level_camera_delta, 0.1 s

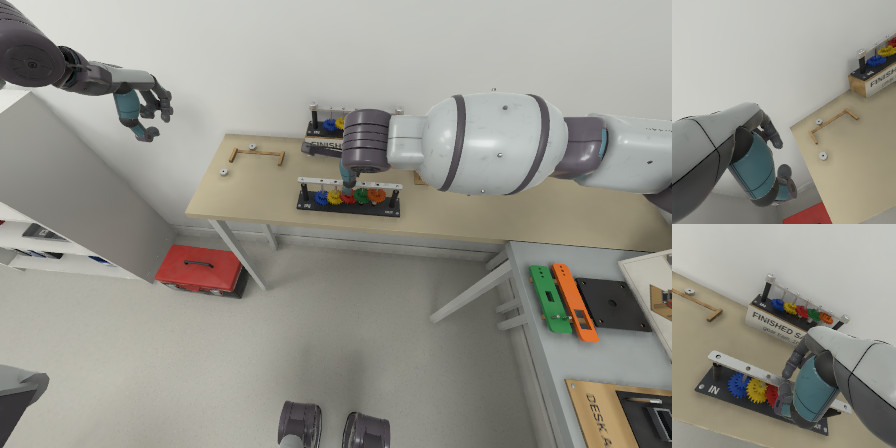R 32 490 439, -10 100 -1, 20 3 98, 2, tips 24 41 134, 27 71 136, 9 55 79. L -407 371 502, -1 100 1, -11 1 -99, 18, tips 24 -32 133, 25 -85 135, 9 -54 93. Base. Camera 577, 0 84 54, 100 0 0

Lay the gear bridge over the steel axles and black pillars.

R501505500500500500498t501510495i502490495m500500500 L500500500500500500501t500500500i500500500m500500499 B500500500
